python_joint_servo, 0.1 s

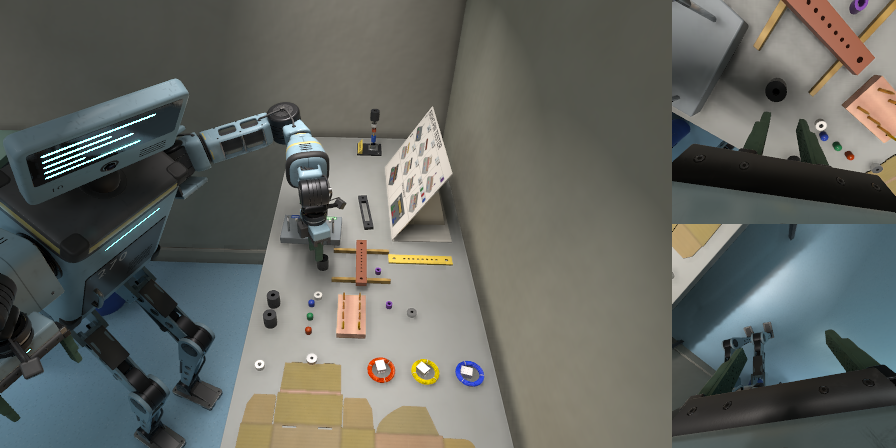R joints 33 116 23 125 126 -94 41, 341 -364 277, 0 0 -100, 0 -100 0, 110. L joints 135 55 -107 107 97 -83 101, 498 289 91, -1 0 -100, 76 -64 -1, 37. Torso joints 357. Base. Camera 968 -504 983, -35 68 -65, 89 45 0
right.servo_j([0.578, 2.032, 0.398, 2.177, 2.197, -1.636, 0.712])
right.gripper.move(0.110)
left.servo_j([2.358, 0.953, -1.864, 1.871, 1.688, -1.455, 1.759])
left.gripper.move(0.037)
torso.move(0.357)
base.move(0.000, 0.000, 0.000)

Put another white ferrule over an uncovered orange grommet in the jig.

right.servo_j([0.580, 2.032, 0.399, 2.176, 2.199, -1.638, 0.711])
left.servo_j([2.333, 0.821, -1.855, 1.782, 1.697, -1.429, 1.854])
